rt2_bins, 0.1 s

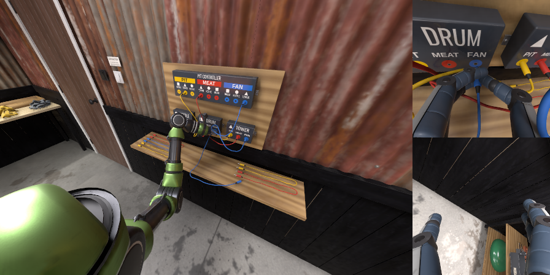R 383 -244 738, 85 -24 -47, 23 -63 74, 126, tips 0 -75 146, 12 74 147, -12 74 147. L 732 318 1085, 81 -20 -56, -19 -98 7, 0, tips 0 5 142, 12 2 142, -12 -14 148. Base. Head 27 34. Camera 111 42 1515, 73 38 -57, 46 -89 0

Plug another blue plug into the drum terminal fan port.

0 128 128 128 128 128 128 0 128 128 128 128 128 128 128 128 128 128 128 128 128 131 129 255 128 128 128 128 128 128 128 128 128 128 128 128 128 128
